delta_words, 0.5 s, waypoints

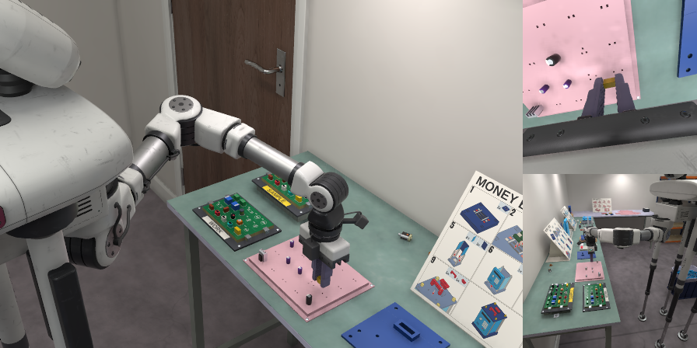R 137 900 1020, 0 100 0, 57 0 -82, 17. Base. Camera 953, 0 53 85, 100 -1 0

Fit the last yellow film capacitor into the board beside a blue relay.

R left 112 up 11 away 152 tipaway 0 close 17 B500500500
